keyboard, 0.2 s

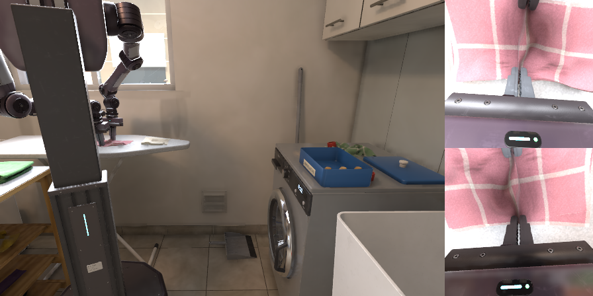R -646 363 1345, -3 98 -17, -99 -1 12, 3. L -659 363 1239, 1 98 17, 100 1 -9, 3. Base. Camera 407, 0 30 95, 100 0 0

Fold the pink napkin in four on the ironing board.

R> r1 z2 L> r1 z3
